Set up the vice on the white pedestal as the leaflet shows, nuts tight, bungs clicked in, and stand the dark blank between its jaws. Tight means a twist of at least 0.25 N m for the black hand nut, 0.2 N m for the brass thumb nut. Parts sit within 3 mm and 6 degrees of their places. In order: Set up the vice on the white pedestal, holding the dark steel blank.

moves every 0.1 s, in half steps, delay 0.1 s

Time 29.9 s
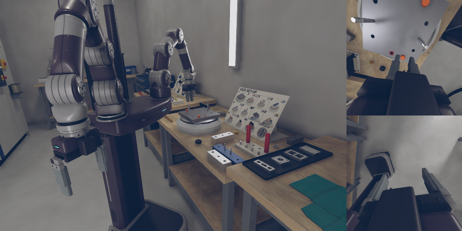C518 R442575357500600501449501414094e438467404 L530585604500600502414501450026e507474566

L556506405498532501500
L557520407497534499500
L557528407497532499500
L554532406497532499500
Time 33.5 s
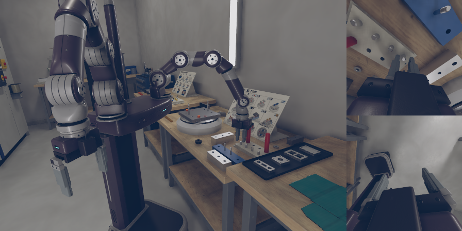C518 R442575357500600501449501414094e438467404 L592625503500600501421500561026e553511511

L500510500
hold
hold
L498498501497500499474
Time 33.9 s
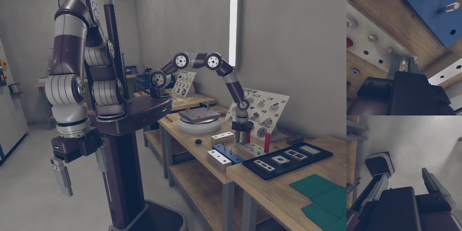C518 R442575357500600501449501414094e438467404 L592628503500600501421500561026e554513510

hold
L499498503500500500500
hold
hold
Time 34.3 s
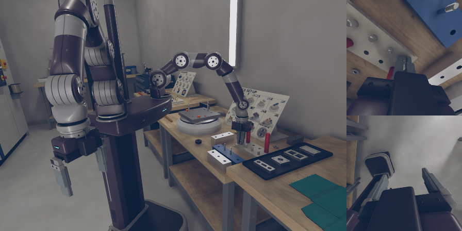C518 R442575357500600501449501414094e438467404 L592628503501600500421501561011e554513511

hold
L498476501
L499450503
L496432510
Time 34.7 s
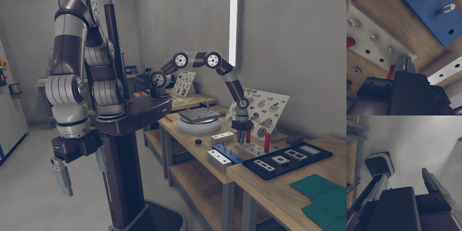C518 R442575357500600501449501414094e438467404 L592625502501600500421501561011e553512511

L492428523500498500500
L484434545500490500500
L479442569501480502500
L473452587499474503500
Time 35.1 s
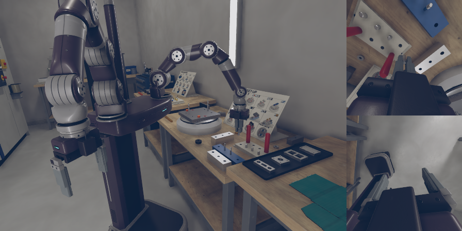C518 R442575357500600501449501414094e438467404 L590610509502600500418502557011e549499515

L470458595501474502500
L469460597501474502500
L469460599501474502500
L469462599501474502500
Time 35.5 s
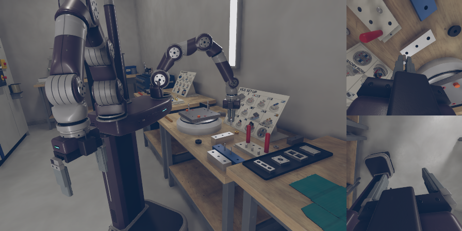C518 R442575357500600501449501414094e438467404 L584601529501600499408501540011e543489527

L469462599503474501500
L469462597503474501500
L469462597501476502500
L469462599500476500500
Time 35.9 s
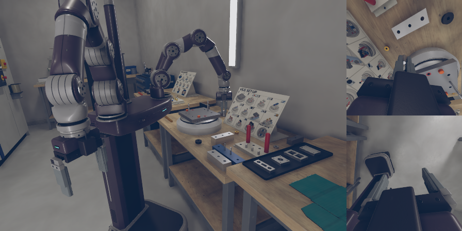C518 R442575357500600501449501414094e438467404 L578594550501600499403501522011e537482538

L469462599502474499500
L469462599503474501500
L469464599501474502500
L469462599501474502500
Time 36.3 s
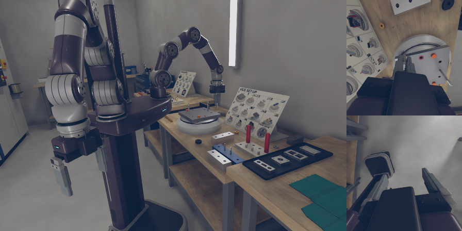C518 R442575357500600501449501414094e438467404 L571586571501600499400501504011e530478549

L469462599501474502500
L469464599501474502500
L469468599503474501500
L470480601503474501500
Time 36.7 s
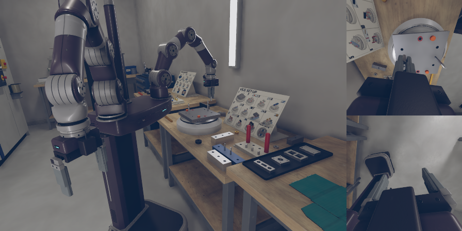C518 R442575357500600501449501414094e438467404 L565578592501600499401501484011e524476558

L468494602502474499500
L472514594500474500500
L475534582501478502500
L483552553503486501500
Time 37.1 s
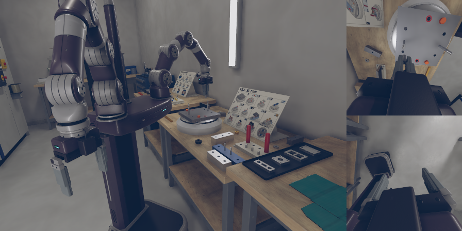C518 R442575357500600501449501414094e438467404 L559578612501600499406500466011e521481569

L491564525
L497568508
L499568503
L499560498
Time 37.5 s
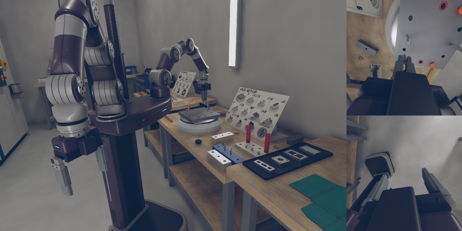C518 R442575357500600501449501414094e438467404 L557592617500600499407500462011e523490576

L499548498
L500528500
hold
hold
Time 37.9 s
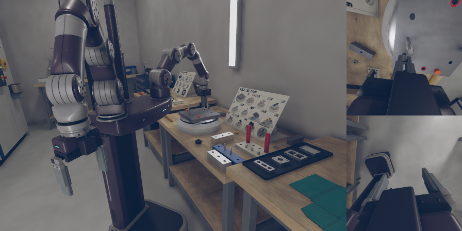C518 R442575357500600501449501414094e438467404 L558601617500600500407500462011e526496578

hold
hold
hold
L499498498
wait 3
L499500498
L499504498
L499508498
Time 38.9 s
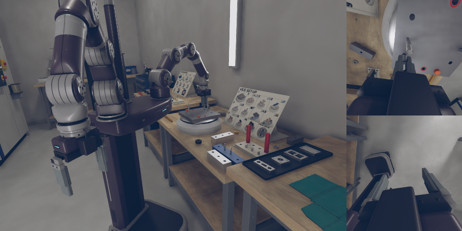C518 R442575357500600501449501414094e438467404 L558601617501600500407500462011e526496578

L499510498
L497510499
L497510499
L499510498
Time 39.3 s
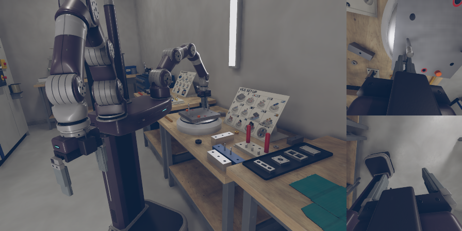C518 R442575357500600501449501414094e438467404 L557603617500600500407500462011e526497579

L499508498
L499510498
L499510498
L499506498
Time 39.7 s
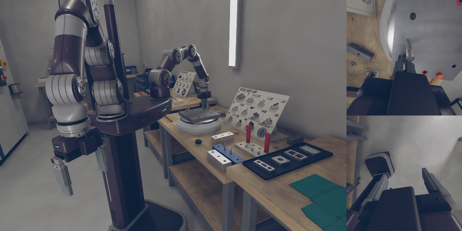C518 R442575357500600501449501414094e438467404 L557606617500600500407500462011e527499579

L499502498
hold
L499502498500500500500
hold
L500498500
hold
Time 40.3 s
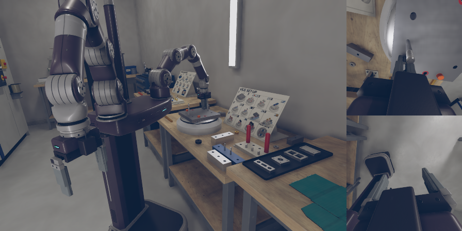C518 R442575357500600501449501414094e438467404 L557606617500600500407501462011e527499579

hold
hold
L499498498500500500511
hold
hold
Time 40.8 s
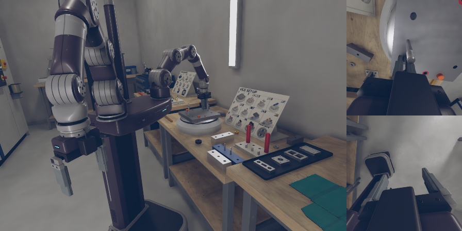C518 R442575357500600501449501414094e438467404 L558606617500600500407500462022e527499579

hold
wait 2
L498476501
L497450499
L498420496
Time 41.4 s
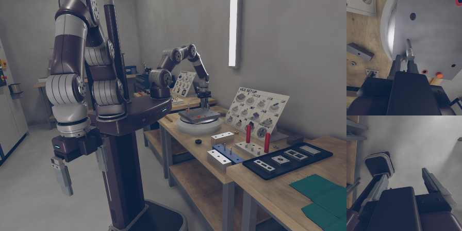C518 R442575357500600501449501414094e438467404 L558603617500600500407500462022e526498579

L499404492500500500504
L498404468
L497420441
L498448416
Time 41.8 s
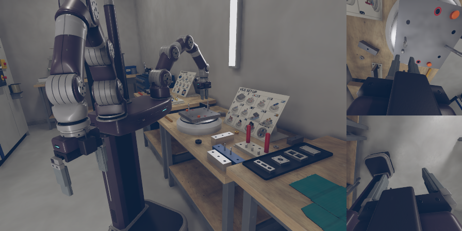C518 R442575357500600501449501414094e438467404 L557584612501600501407501462026e522486573

L498476401
L502502393
L506520394
L509532397
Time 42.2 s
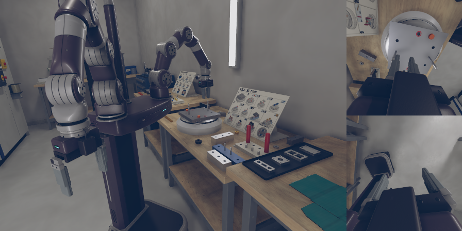C518 R442575357500600501449501414094e438467404 L558581592501600501407501462026e520476560

L510536399
L514536397
L516536398
L519536399
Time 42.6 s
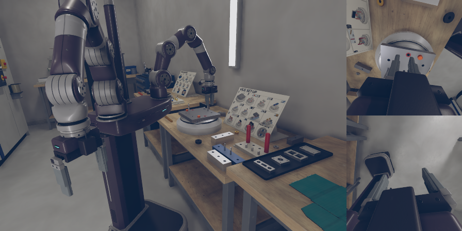C518 R442575357500600501449501414094e438467404 L561588570500600501407501462026e524475551

L522536400
L526536401
L529536402
L533536402
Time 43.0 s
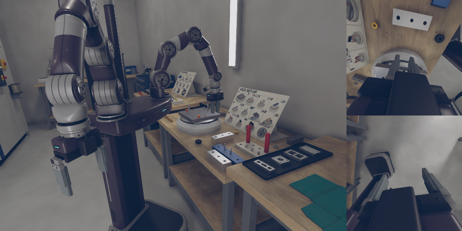C518 R442575357500600501449501414094e438467404 L566596549500600501407500462026e531479541

L535536406
L537536407
L542536407
L546538407499500498500
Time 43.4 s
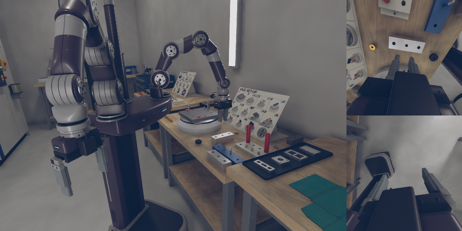C518 R442575357500600501449501414094e438467404 L574604528500600501407500462026e539485529

L548536411
L550536412
L551538414
L554538415
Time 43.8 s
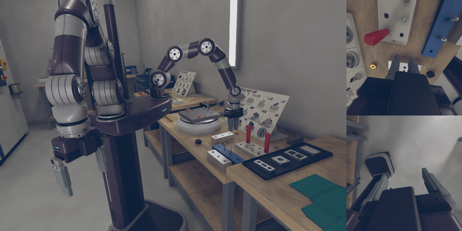C518 R442575357500600501449501414094e438467404 L585612509500600501407501462026e546495516

L553536420
L543530437
L531520455
L516510476
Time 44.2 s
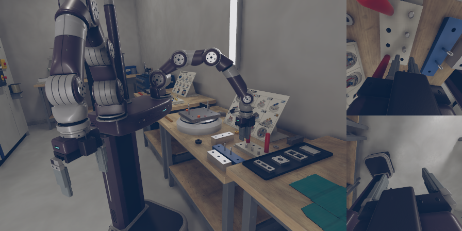C518 R442575357500600501449501414094e438467404 L595619494500600501407500462026e551508507

hold
hold
hold
hold
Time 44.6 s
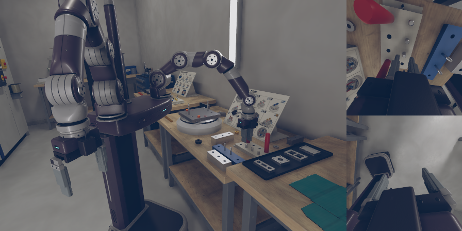C518 R442575357500600501449501414094e438467404 L596620492501600501407501462026e552510505

hold
hold
L499500503
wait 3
L499512503
L501526502498500501500
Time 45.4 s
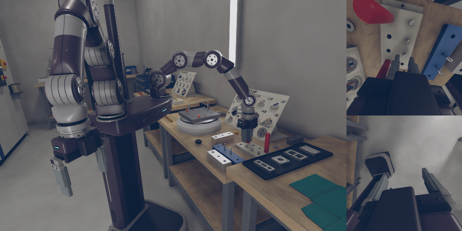C518 R442575357500600501449501414094e438467404 L596620492501600500407501462026e552510505

L500532500
L500528500
L498520501
L499510503
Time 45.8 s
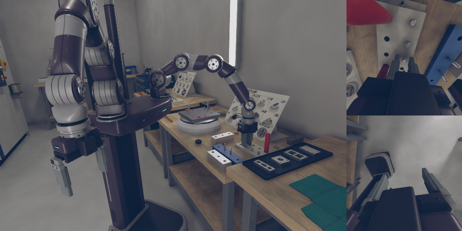C518 R442575357500600501449501414094e438467404 L596627492500600500407500462026e553516505

L499504503
hold
L498498501
L498498501500500500474
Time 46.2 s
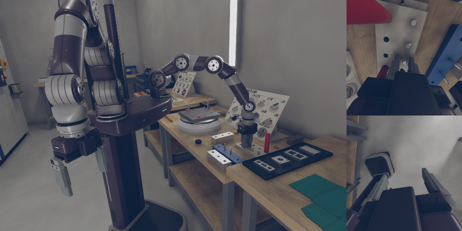C518 R442575357500600501449501414094e438467404 L596628492500600500407500462026e554517505

hold
hold
hold
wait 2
L499474503
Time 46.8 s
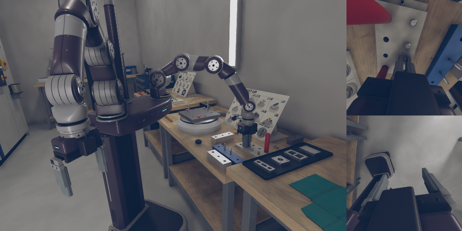C518 R442575357500600501449501414094e438467404 L596628492500600500407500462011e554517505

L497448503
L493430509500498500500
L486426519500496500500
L470434543500486500500
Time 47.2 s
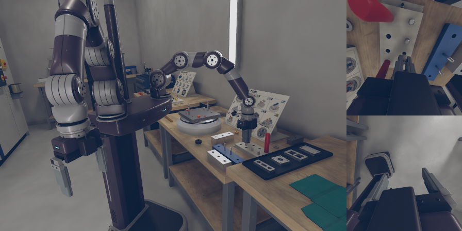C518 R442575357500600501449501414094e438467404 L596619493501600500408501462011e551509506

L453448569501476502500
L442458585501472502500
L439462588501470502500
L439462588501470502500
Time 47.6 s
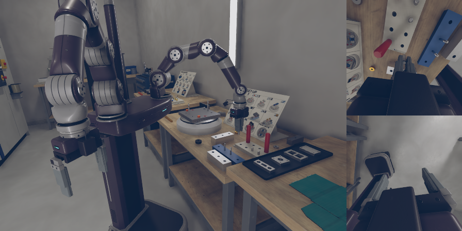C518 R442575357500600501449501414094e438467404 L587607506501600499414501449011e545495514

L438464586501470502500
L439464588501470502500
L437464589501470502500
L439462588501470502500
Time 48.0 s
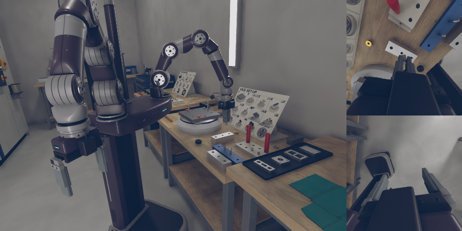C518 R442575357500600501449501414094e438467404 L574600524501600499428500431011e537483525

L438462586501470502500
L438464586501470502500
L439464588503470503500
L439464588503470503500
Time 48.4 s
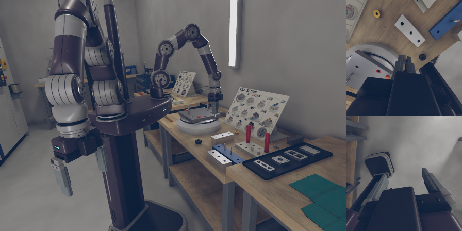C518 R442575357500600501449501414094e438467404 L561592542502600499445500417011e526475536

L439464588501470502500
L439462588501470502500
L439462588501470502500
L439464588501470502500
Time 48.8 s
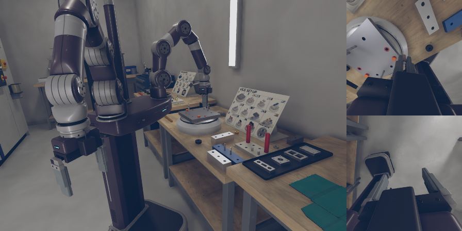C518 R442575357500600501449501414094e438467404 L549584561502600499464499407011e515469544

L441466587503470503500
L439466588503470503500
L440470590501470502500
L438482591501470502500
